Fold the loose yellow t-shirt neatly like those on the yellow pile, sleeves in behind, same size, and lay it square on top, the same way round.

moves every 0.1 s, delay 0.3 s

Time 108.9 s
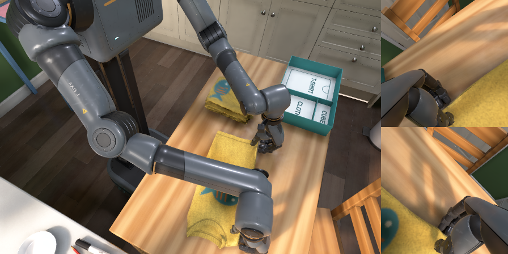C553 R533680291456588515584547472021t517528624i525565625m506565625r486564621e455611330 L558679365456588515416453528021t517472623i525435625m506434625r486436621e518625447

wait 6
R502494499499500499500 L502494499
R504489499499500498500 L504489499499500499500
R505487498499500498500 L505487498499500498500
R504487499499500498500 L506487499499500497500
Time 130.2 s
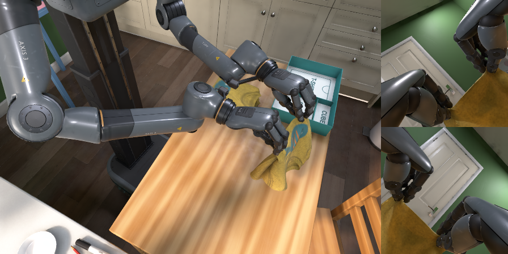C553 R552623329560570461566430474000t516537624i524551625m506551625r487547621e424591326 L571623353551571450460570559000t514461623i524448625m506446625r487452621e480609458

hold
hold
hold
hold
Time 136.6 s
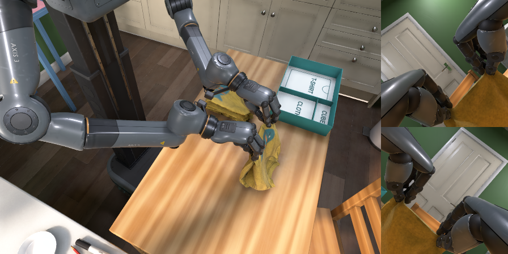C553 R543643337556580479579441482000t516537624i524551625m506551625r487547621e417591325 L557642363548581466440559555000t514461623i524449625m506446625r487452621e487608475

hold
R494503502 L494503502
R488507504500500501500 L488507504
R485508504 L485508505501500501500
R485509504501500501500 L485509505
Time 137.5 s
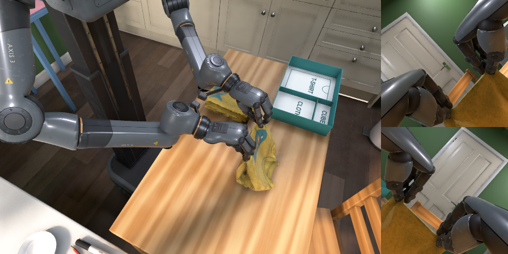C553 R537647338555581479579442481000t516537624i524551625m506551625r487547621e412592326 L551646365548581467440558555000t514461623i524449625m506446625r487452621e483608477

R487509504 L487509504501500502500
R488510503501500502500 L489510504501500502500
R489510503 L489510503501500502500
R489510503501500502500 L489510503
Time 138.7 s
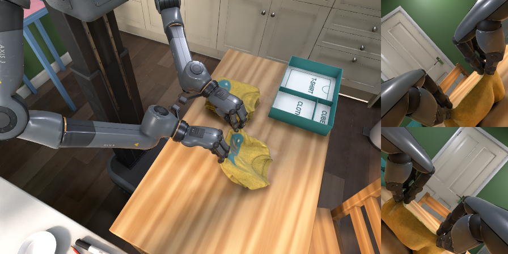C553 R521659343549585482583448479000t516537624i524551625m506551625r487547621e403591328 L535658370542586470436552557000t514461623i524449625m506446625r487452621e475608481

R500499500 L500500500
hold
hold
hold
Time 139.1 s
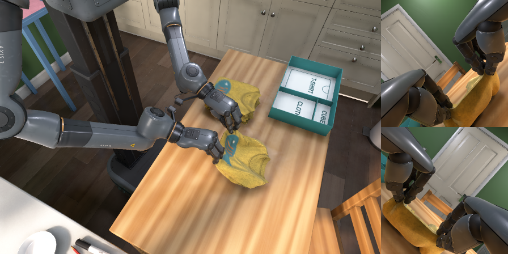C553 R518662344548586483583449479000t516537624i524551625m506551625r487547621e402592329 L532661371541586470435551557000t514461623i524449625m506446625r487452621e474608482

hold
B498500500
B489500500
B475500500
B461500499
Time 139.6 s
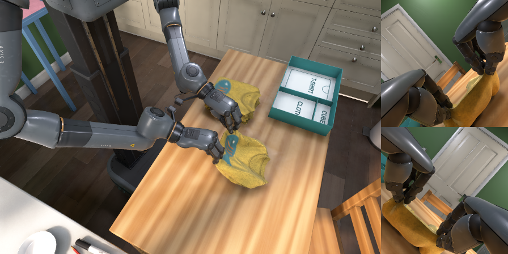C553 R518662344548586483584449479000t516537624i524551625m506551625r487547621e402592328 L532661371541586470435550557000t514461623i524449625m506446625r487452621e474608482

B450500498
L496497503 B444500498
B444500499
B450500499
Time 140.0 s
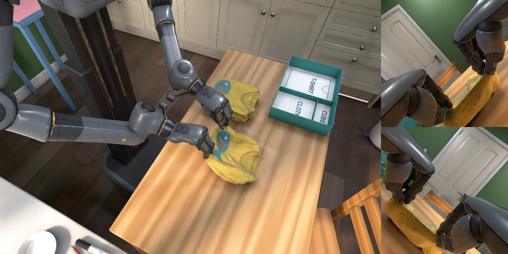C553 R508663351548586483584450479000t516537624i524551625m506551625r487547621e394592334 L522662377541587470435550557000t514461623i524449625m506446625r487452621e466608487

B460500499
B473500499
hold
hold
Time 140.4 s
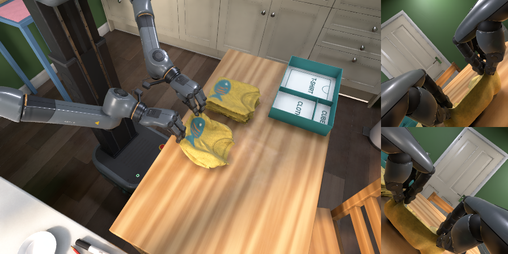C553 R487662364548586482583449479000t516537624i524551625m506551625r487547621e374592347 L501661391541586470436551557000t514461623i524449625m506446625r487452621e447608500

hold
hold
hold
hold
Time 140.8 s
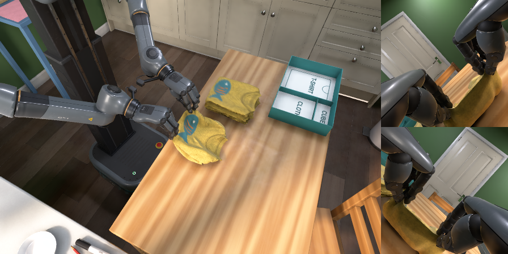C553 R484662366548586482583449479000t516537624i524551625m506551625r487547621e368592351 L498661393541586470436551557000t514461623i524449625m506446625r487452621e441608504

hold
hold
hold
hold
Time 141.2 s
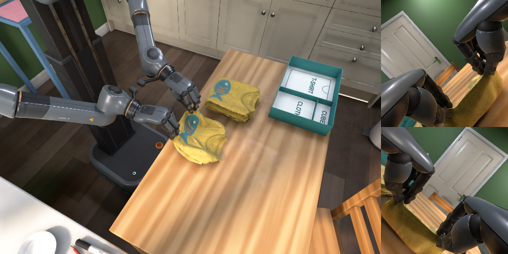C553 R484662366548586483583449479000t516537624i524551625m506551625r487547621e368592351 L498661393541586470436551557000t514461623i524449625m506446625r487452621e441608504

hold
R500498500 L500498500
R504490498 L504490498500500499500
R509481495499499499500 L509481495500500498500
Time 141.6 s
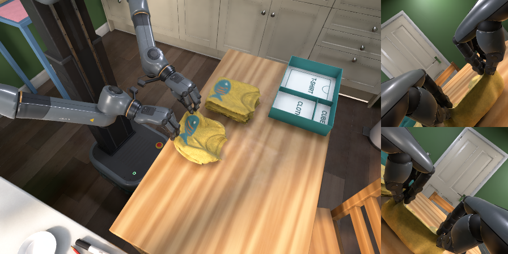C553 R484662366548586483583449479000t516537624i524551625m506551625r487547621e368592351 L498661392541586470435550557000t514461623i524449625m506446625r487452621e441608504

R511477494 L511477494499500498500
R510476494499500499500 L511476494499499498500
R510476494499500498500 L511476495499499498500
R510476494499500497500e504494492 L511475495499500498500e509500499
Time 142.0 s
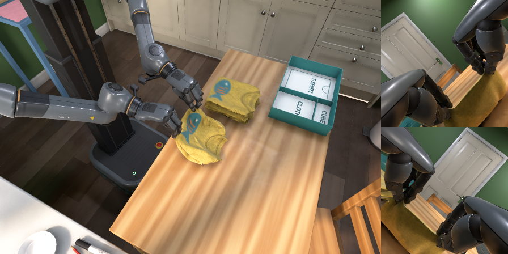C553 R487656365549585482583448480000t516537624i524551625m506551625r487547621e368591350 L501656391542585470436552557000t514461623i524449625m506446625r487452621e441608503

R511476495498500498500 L511475495499500497500e512500500
R511475496498500498500 L512474496499500497500
R511474497499500498500 L512474497499500498500
R511473497499500498500 L511473497499500498500
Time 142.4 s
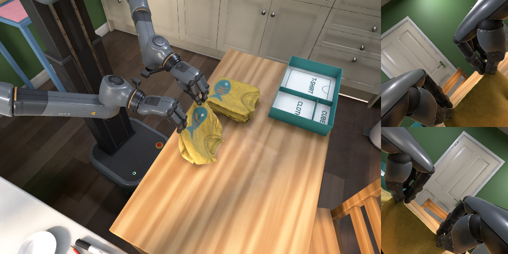C553 R491646362551584481581445480000t516537624i524551625m506551625r487547621e369588347 L505645389545584469438554556000t514461623i524449625m506446625r487452621e442608502

R510473496499500498500 L511473497498499498500
R511474497499500498500e507493492 L512474497498499498500
R514479501499500498500e511496494 L514478502499500498500
R516484506499500498500e514501498 L516482507500500498500
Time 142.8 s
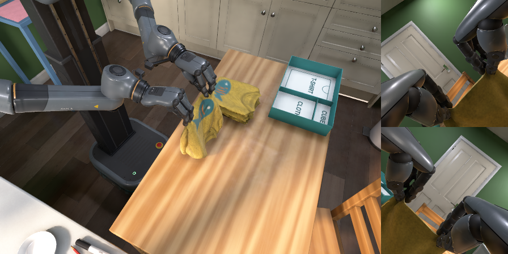C553 R497634361554582480580443482000t516537624i524551625m506551625r487547621e371586344 L511633387547582467439557555000t514461623i524449625m506446625r487452621e445608502

R517485509 L517485509499499498500
R518484510499499499500 L518485510499499498500
R517485509499499499500 L517485509
R517486509499500498500 L517486510500500498500
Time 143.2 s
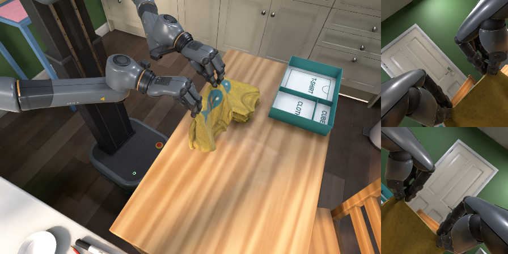C553 R503626362556580479578440482000t516537624i524551625m506551625r487547621e375585342 L517624389549580467441559554000t514461623i524449625m506446625r487452621e448608502

R519491513 L519490513
R521496518 L521495518e512495514
R522497520500499500500 L522498520499499500500e511494515
R522498520 L523499521e509494514
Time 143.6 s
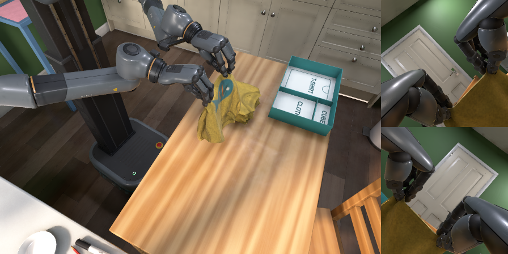C553 R511619366558579478577439483000t516537624i524551625m506551625r487547621e382586343 L524618393551579466442561554000t514461623i524449625m506446625r487452621e452607504

R521498520 L522499520
R521498519e526503509 L521498520
R521498519 L521498520
R522498519 L521498520
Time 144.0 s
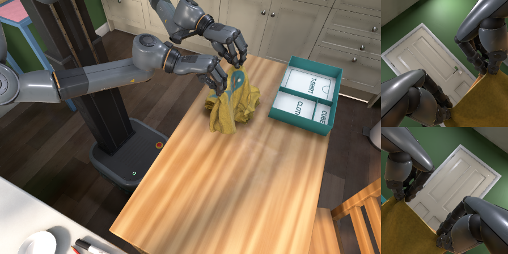C553 R521619375558579479577439484000t516537624i524551625m506551625r487547621e393590347 L534617402552579466441561553000t514461623i524449625m506446625r487452621e456605510

R521499519 L521499520
R519499519499499500500 L520500520
R519499519 L519500519
R519499519e522499513 L519499518
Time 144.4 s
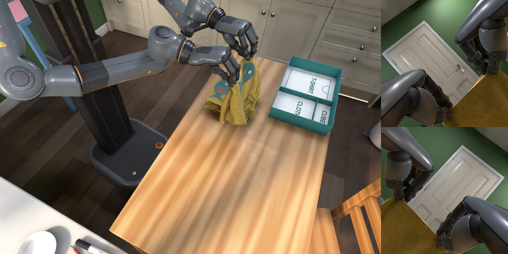C553 R530618383558579479577439484000t516537624i524551625m506551625r487547621e404591352 L543617410552579466441561553000t514461623i524449625m506446625r487452621e460602516

R519499518e522497513 L519500519
R518500518e520498515 L519501518
R515501515e516499514 L516501515
R511502511e512499511 L511502512
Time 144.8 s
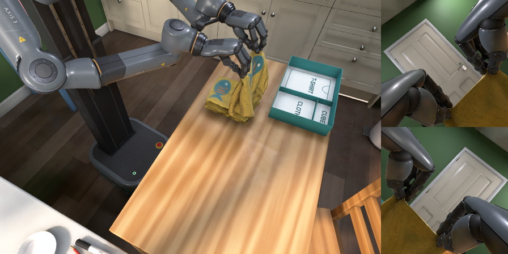C553 R539618392558579478577439485000t516537624i524551625m506551625r487547621e413592359 L552617419552579466441561553000t514461623i524449625m506446625r487452621e463599521

R509502509e510499509 L509502510
R508502508e509499509 L509502508
R505501505e506499506 L506501505
R502500502e502499501
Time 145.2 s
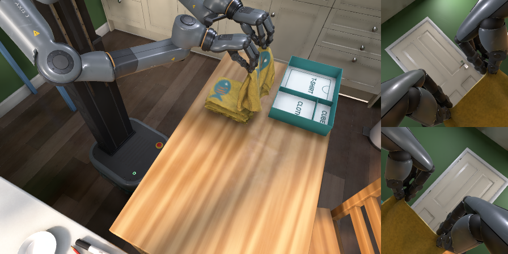C553 R545619398558579478578439485000t516537624i524551625m506551625r487547621e421591365 L558618425552579466441561553000t514461623i524449625m506446625r487452621e465596525

hold
hold
hold
hold
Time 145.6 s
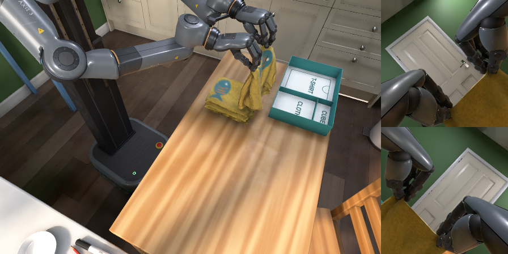C553 R547619400558579479578439485000t516537624i524551625m506551625r487547621e423591367 L561618427552579466441561553000t514461623i524449625m506446625r487452621e466595526

hold
hold
hold
hold
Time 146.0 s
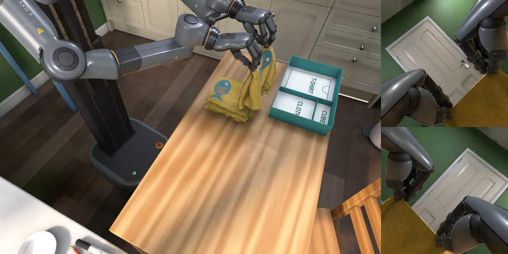C553 R547619400558579479577439485000t516537624i524551625m506551625r487547621e423591367 L560618427552579466441561553000t514461623i524449625m506446625r487452621e466595526

hold
hold
hold
hold
hold
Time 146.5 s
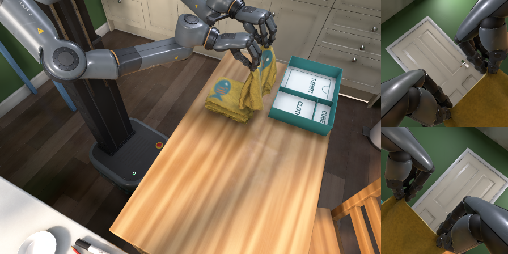C553 R547619400558579479577439485000t516537624i524551625m506551625r487547621e423591367 L560618427552579466441561553000t514461623i524449625m506446625r487452621e466595526

R501500499 L500500499
R506501496 L505501497
R511501494 L511501494
R514502492 L514502492
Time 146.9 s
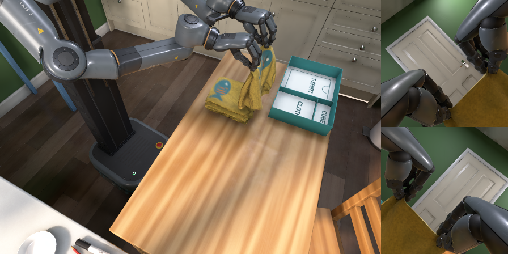C553 R547619400558579479577439485000t516537624i524551625m506551625r487547621e423591367 L560618427552579466441561553000t514461623i524449625m506446625r487452621e466595526

R514502492 L514502492
R509503494 L509504494
R505505497 L505505496
R503505497 L503505497
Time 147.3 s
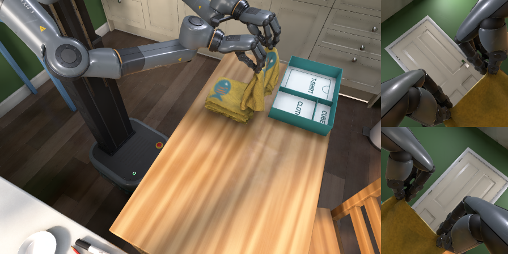C553 R551620398558579479578439485000t516537624i524551625m506551625r487547621e426589368 L564619425552578466441562553000t514461623i524449625m506446625r487452621e469596523

R503505498 L503505498
R502505499 L502506499
R500506500 L500506501
R499505501 L499505501
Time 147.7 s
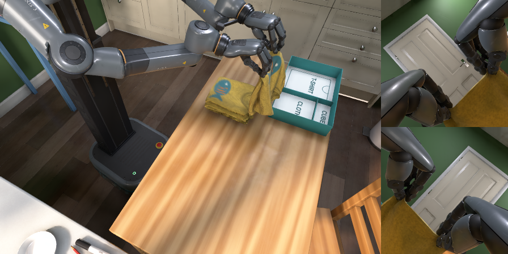C553 R554622396558579479578439484000t516537624i524551625m506551625r487547621e428588370 L568621422552579466441561553000t514461623i524449625m506446625r487452621e471597519

R498504501 L498504501
R495503503 L495503503
R492503504 L492503505500500501500
R490503505501500501500 L490502505
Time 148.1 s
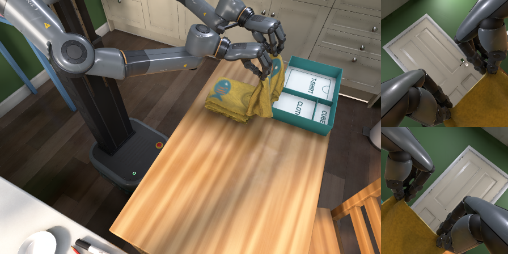C553 R555624395558579479577439484000t516537624i524551625m506551625r487547621e428589370 L568623422552579466441561553000t514461623i524449625m506446625r487452621e470598517

R490503505 L490502506
R490502504e495502497 L490503506501500500500
R490502505e495502497 L490502505
R490503505500500501500e494503498 L491503505501500501500
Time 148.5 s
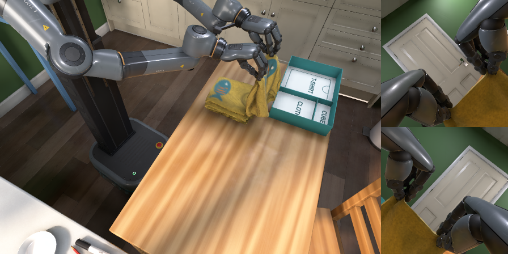C553 R552626397558579479578439484000t516537624i524551625m506551625r487547621e426590370 L565625424551579466441561553000t514461623i524449625m506446625r487452621e467599519

R490503505 L491503505
R490506505 L490507505
R490509505501500501500 L490510506500500501500
R490511505 L489511506
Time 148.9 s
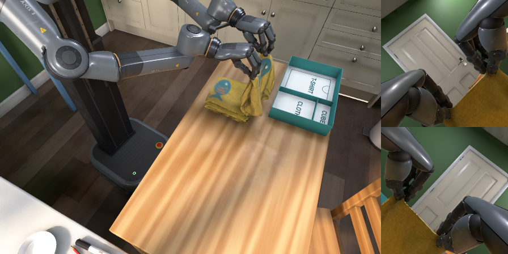C553 R547627399557580479578440484000t516537624i524551625m506551625r487547621e423591369 L561626426551580467441560553000t514461623i524449625m506446625r487452621e463599521

R490511505 L490510505501500501500e489502502
R490511505500500501500 L490511505501499501500e489501502
R490510505 L490511505
R490510505500500501500 L490511506500500501500
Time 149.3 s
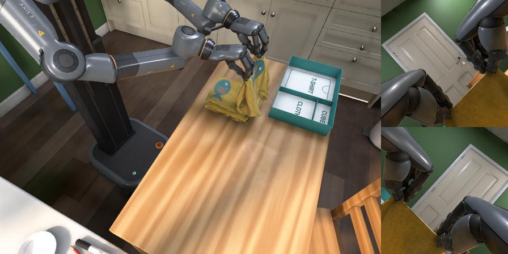C553 R543630402556580480579441484000t516537624i524551625m506551625r487547621e420593370 L556629429550580467440559553000t514461623i524449625m506446625r487452621e457600522

R490511505501500501500 L489511506
R490511505 L489511506501500501500
R490511505500499501500 L490511505
R490511505 L490511505501500501500
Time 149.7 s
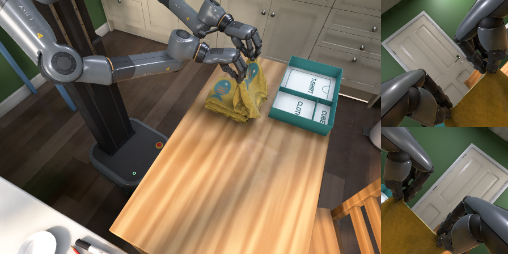C553 R539635404555581480580442484000t516537624i524551625m506551625r487547621e418595370 L552634431549581468439558553000t514461623i524449625m506446625r487452621e452601522

R490511505501500501500 L490511506
R490510505501500501500 L490511506500500501500
R490510505e496502499 L490510505500499501500
R494506503500500501500 L494507503
